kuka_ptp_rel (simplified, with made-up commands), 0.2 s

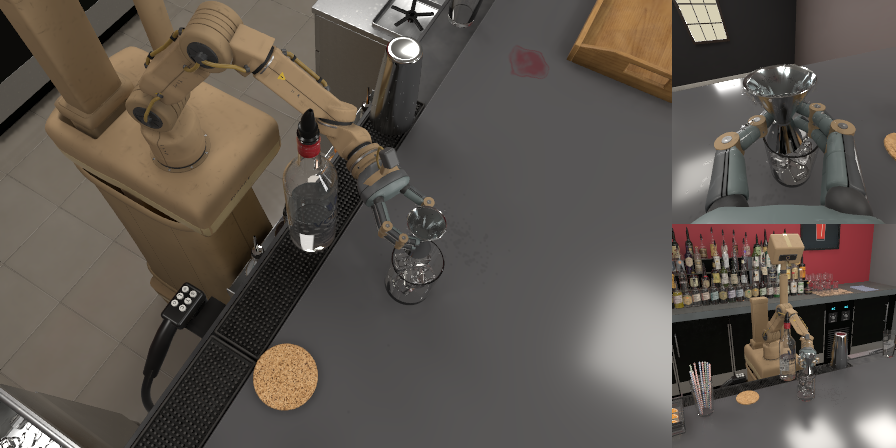R joints -14 31 98 -135 56 -148, 578 -18 145, 89 -43 -13, -44 -90 2, 17, tips 0 -15 122, 10 16 123, -10 16 123. Torso joints 529. Camera 616 -349 797, -21 39 -90, 86 51 2

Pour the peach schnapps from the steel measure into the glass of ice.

PTP_REL {A1 0.54, A2 -0.37, A3 0.74, A4 0.02, A5 0.07, A6 0.52}
GRIP(2.3)
